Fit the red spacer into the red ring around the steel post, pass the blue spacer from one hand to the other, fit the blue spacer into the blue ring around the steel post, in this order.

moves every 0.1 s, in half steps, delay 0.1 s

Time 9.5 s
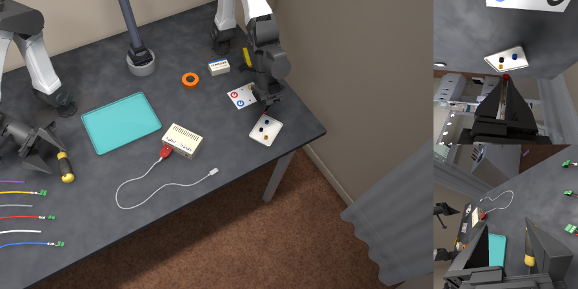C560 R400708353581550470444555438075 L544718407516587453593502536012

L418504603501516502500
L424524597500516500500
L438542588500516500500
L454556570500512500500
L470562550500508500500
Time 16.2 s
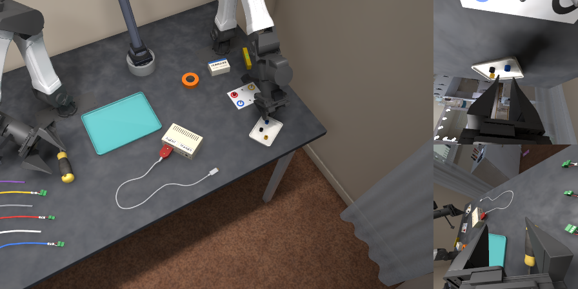C560 R400708353581550470444555438075 L551730405520584450591503542026

L501528502
L501522504
L501516504
L501510502
hold
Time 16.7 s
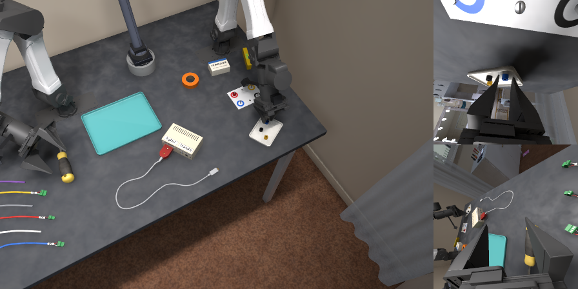C560 R400708353581550470444555438075 L551735406520584449591503542026

hold
L501506502500500500474
hold
hold
hold
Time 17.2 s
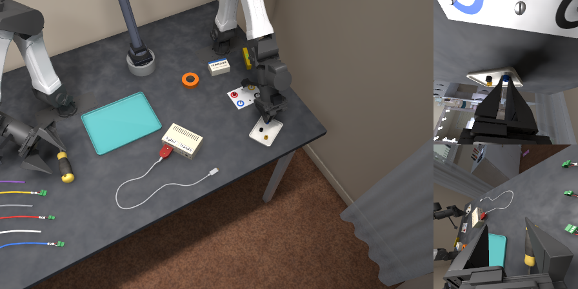C560 R400708353581550470444555438075 L551735405521584449591503542012

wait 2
R510492486491492503460 L497488497498500501500
R522482470481482506460 L495468485492500501500
R541468453466468511464 L495444460478498503500
R559458443456458514500 L492426431463496504500
R579454440449452513500 L483416409450496508500
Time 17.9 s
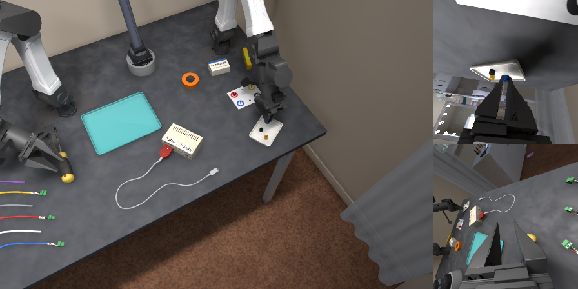C560 R404705348583550474450544425030 L550730402520580444591507542012

R594456441447448511500 L473412399441498511500
R607454448446448507500 L466404397435502513500
R618450455444448504500 L459396400431504514500
R623450466446450501500 L452392413430508519500
R629452476449450498500 L445390423431512521500
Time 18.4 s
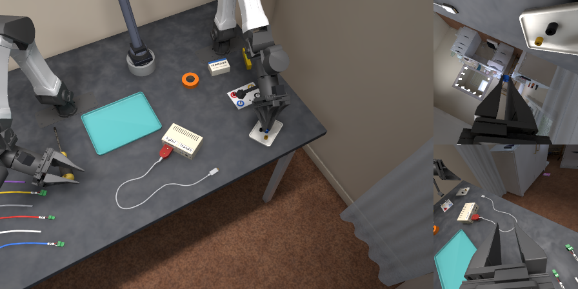C560 R425695336587548486481506402030 L544711381514550414588532533012

R627452488450452495500 L441386442433518520500
R624452499451454493500 L434380459434522518500
R623452510454456490500 L425378478436526517500
R626452519456456487500 L416378494436530517500
R628454529458458487500 L411382512440534516500
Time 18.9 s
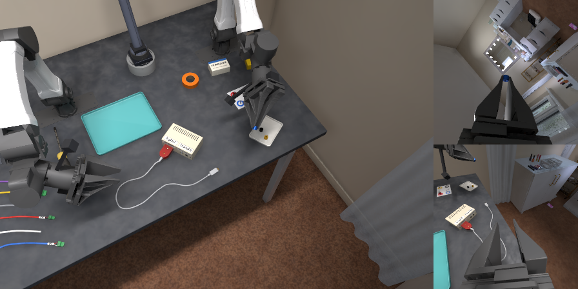C560 R452685334591542500514470406030 L531687371496504400584554499012

R627454540459458484500 L413388529444536514500
R623458552461460483500 L423406536453532509500
R619460560462460481500 L439428537462528506500
R617460567464462480500 L456454532476520504500
R617460569466462480500 L471472526484514503500
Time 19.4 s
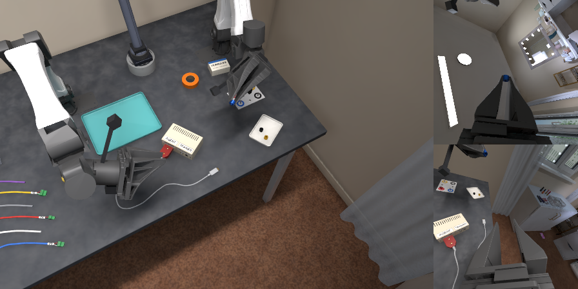C560 R478676344593533516534442426030 L515667376475468408575554461012

R611460575468462479500 L482486516
R604464579467464477500
R590468582472468478500
R574472579477472480500 L496496506
R558476567482476485500
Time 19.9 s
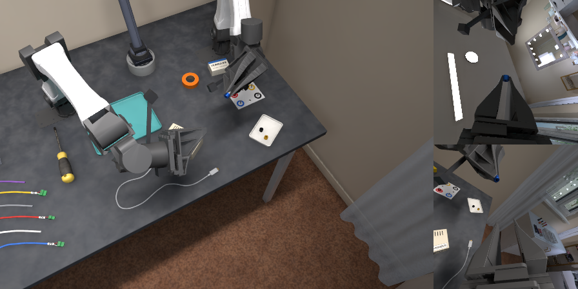C560 R500668359591525533539421452030 L513665378472464411572553456012

R547480554485480488500
R534486539491486490500
R521492527494492494500
R511496515
hold
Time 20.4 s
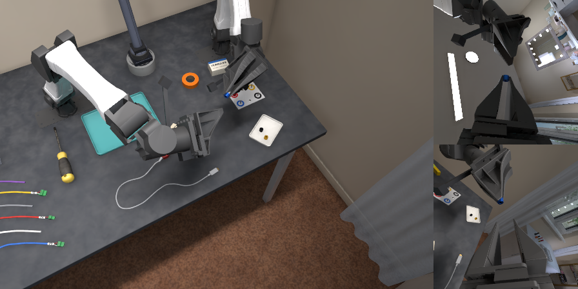C560 R508665369589521541538415462030 L513665378472464411572553456012

hold
hold
L492496488497502503500
L489496472497502505500
L484498459497504505500
L482500458497502505500
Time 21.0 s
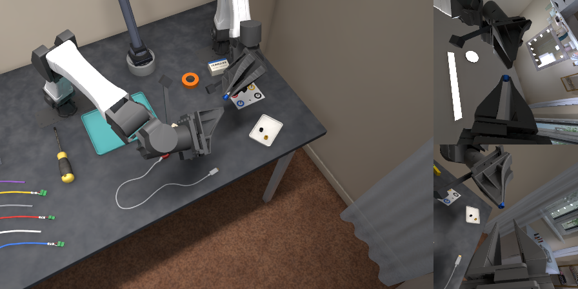C560 R508664369589521541537415463030 L511665376472463411571554455012

L481504462499502503500
L483508468
L487506475500500500500
L492504484
L495500491
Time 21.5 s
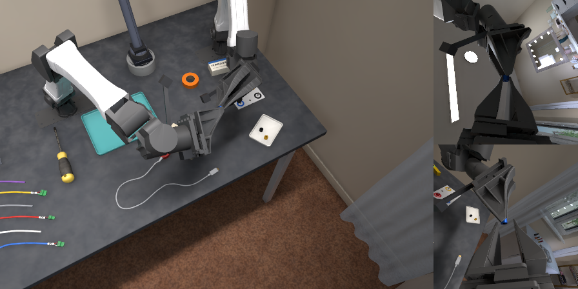C560 R508664369589521541537415463030 L508666369472463411570556455012

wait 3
L504496499
L506492500
L504492501
hold
L505492503
hold
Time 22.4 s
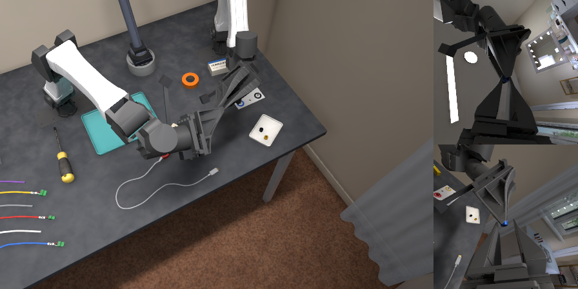C560 R508664369589521541537415463030 L508666368472463411570556455012

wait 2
L503492501
L503490503
L504490505
L503490503
hold
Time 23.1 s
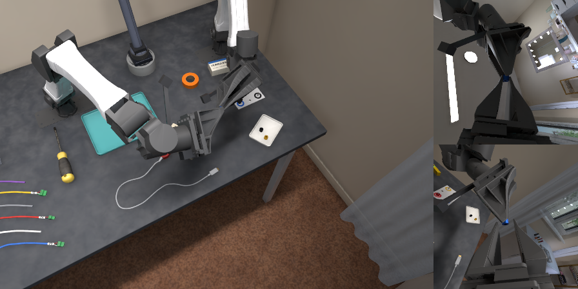C560 R508664369589521541537415463030 L509666369472463411570555455012

L501494502
hold
hold
R504502501499498498470
hold
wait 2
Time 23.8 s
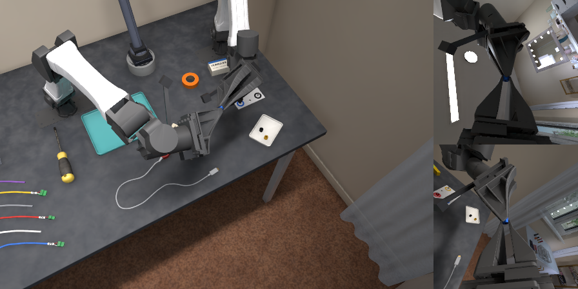C560 R508664369589521541537415463012 L509666369472463411570555455012

hold
R503502501
hold
hold
L501494502498500501514
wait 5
R496502493 L508494512
R493504485498500501500 L516494524
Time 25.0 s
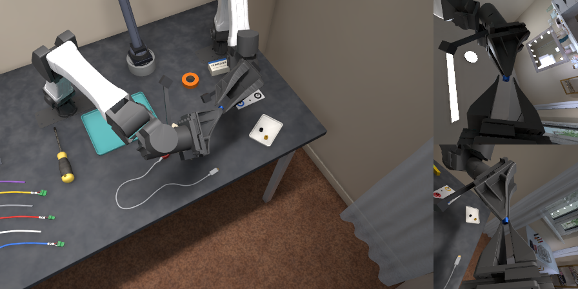C560 R508664369589521541537415463012 L509666369472463411570555455026

R503516495490498501500 L534496539500498500500
R516530510479496501500 L556500547502494499500
R535548530464494499500 L585500541504484499500
R554562556452492501500 L609498529506474498500
R566572577442488502500 L622500519508466499500
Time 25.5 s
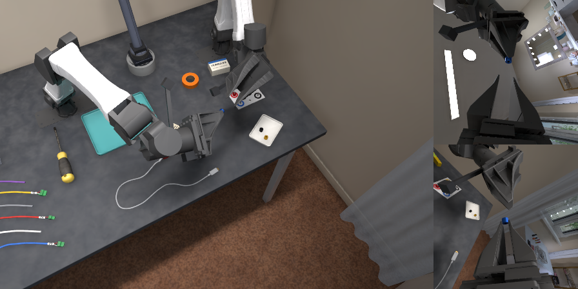C560 R510669370588525540538412473012 L518665375476464410572556458026

R567576587438484504500 L625506516510464499500
R560580587435480502500 L626510519512464498500
R554582586434478503500 L624510524512464498500
R546582582434476505500 L624508531510464499500
R540580582434474505500 L622508538510464499500
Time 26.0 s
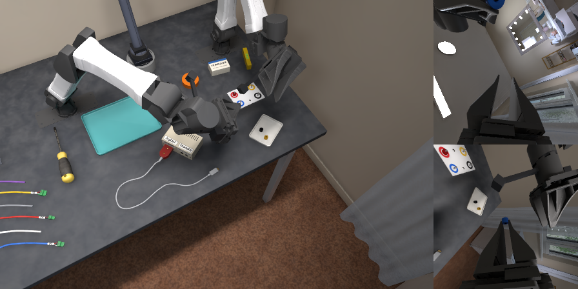C560 R523684387583544535540410519012 L545667379499472404580557483026

R531576580434470505500 L621508542511464501500
R524574580434468505500 L619508547511462501500
R520570573437466506500 L618508550511462501500
R516566568437466506500 L614510551511464501500
R511564566437464506500 L599508550511470501500
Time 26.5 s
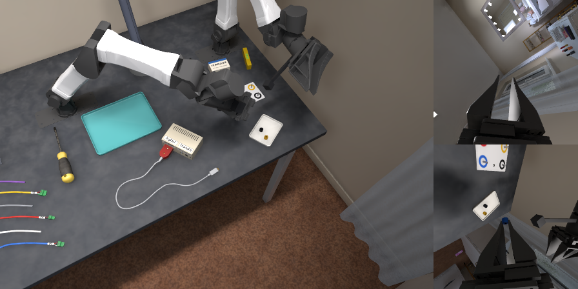C560 R530700404574561526533432566012 L570670388525480405581558509026

R504560564439462507500 L576506544509476501500
R501556561439460507500 L551504534506482500500
R500554559441460507500 L535502522504488501500
R500552552447464507500 L519498513
R502548544454468507500
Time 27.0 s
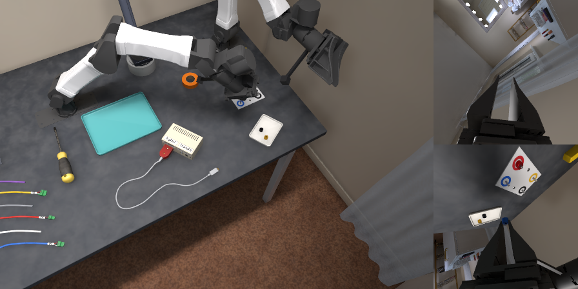C560 R531713417565574514512471595012 L585673396541487410578557527026

R505544534463474504500 L506494504499498498500
R509538528471480501500
R509530520481486500500
R508522510
R506514506
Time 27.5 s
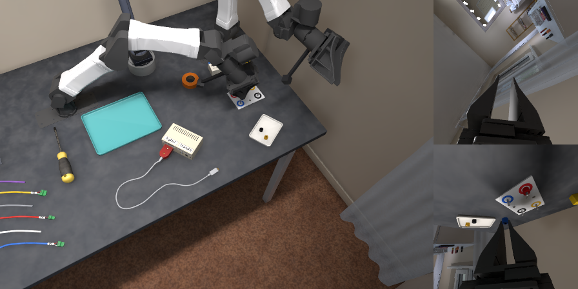C560 R532721425561579506495497600012 L586673396542487410577557528026

L503494501
hold
hold
R500508506499498498500
R498510513
R494516515499498498500
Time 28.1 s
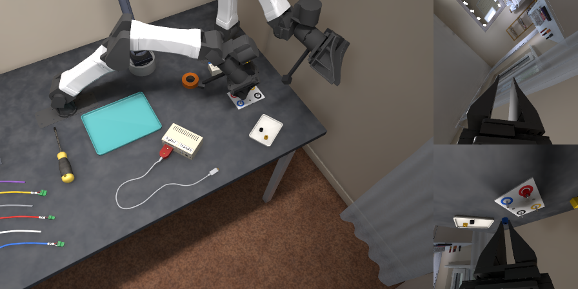C560 R533722426562578506493498600012 L586673396542487410577557528026

R496516512500498500500
R498516507500498500500
R499514504500498500500
R499518503499500503500
R496516501499500504500
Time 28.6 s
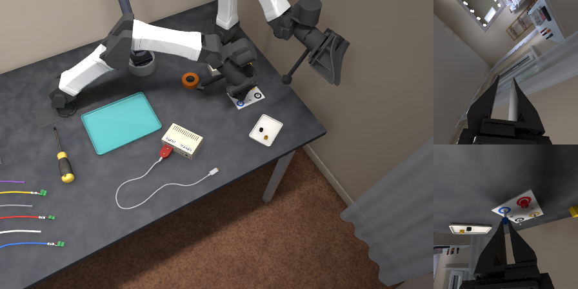C560 R532727428561579507492498600012 L586673396542487410577557528026

R496516501
R497516503
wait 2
R496512508501498502500
R495510510
R495512510
R494514508
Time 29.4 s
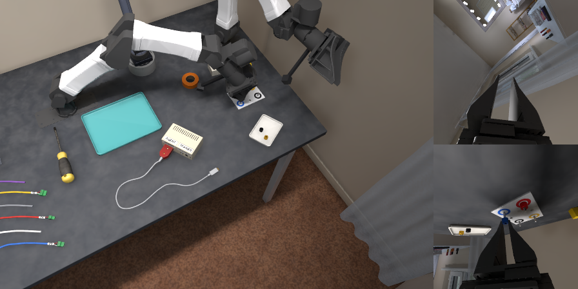C560 R532728428561579507492498600012 L586673396542487410577557528026

R494514508499498504500
R492514509
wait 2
R495512504
R497514499501500502500
R498516501
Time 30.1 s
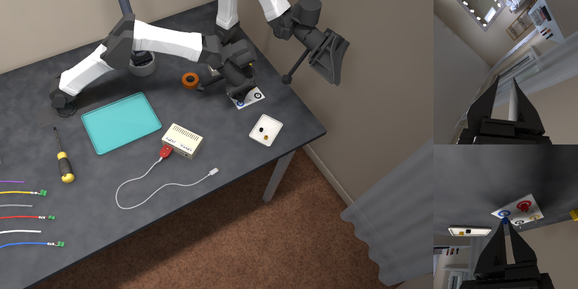C560 R532729428560579506492499600012 L586673396542487410577557528026

R497522505
R499522503
R499518503500500500500
hold
hold
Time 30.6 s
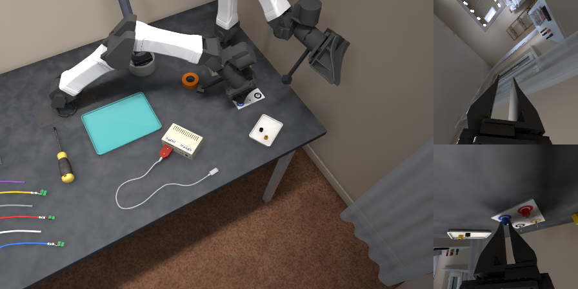C560 R532731428561579506492499600012 L586673396542487410577557528026

hold
R499508503501500502514
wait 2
R499506503
R501494502500500500500
R501472504499500498500
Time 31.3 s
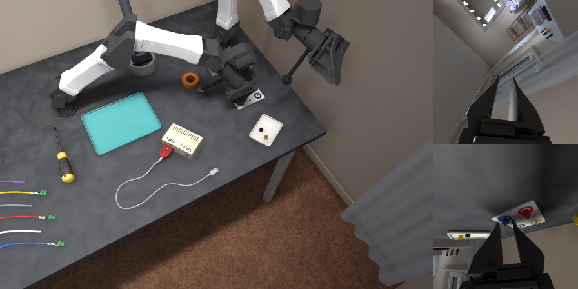C560 R532731428561579506492499600026 L586673396542487410577557528026

R501448502
R492428503
R472414503
R444412504500500500500
R433418501
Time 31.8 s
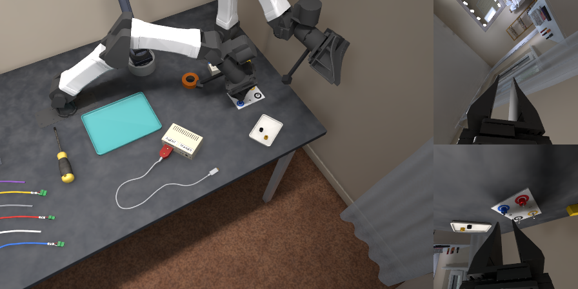C560 R530723428560580506492499600026 L586673396542487410577557528026

R438436497
R456460495
R475482500
hold
hold
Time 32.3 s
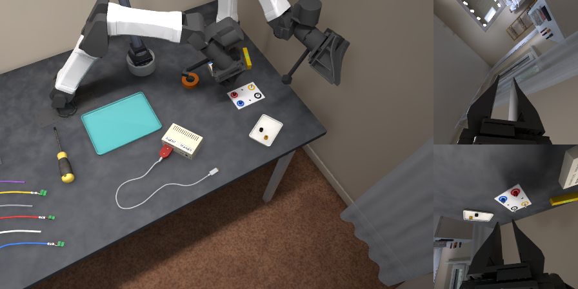C560 R520710428561579506492499600026 L586673396542487410577557528026

hold
hold
hold
hold
hold
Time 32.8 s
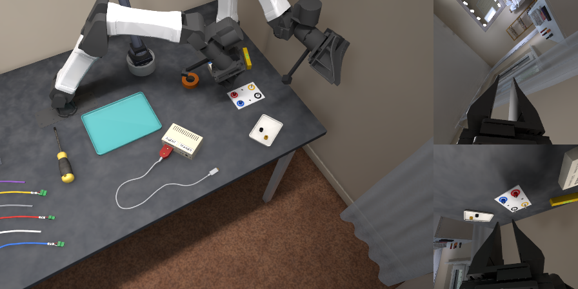C560 R520711428561579506492499600026 L586673396542487410577557528026

hold
hold
hold
hold
hold
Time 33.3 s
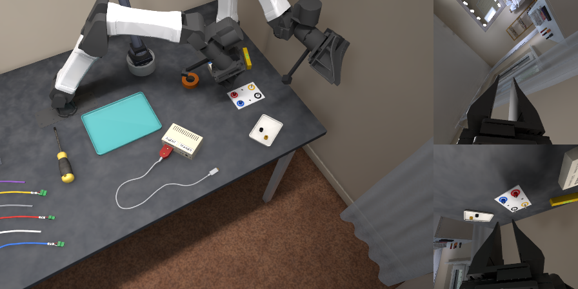C560 R520711428561579506492499600026 L586673396542487410577557528026

done
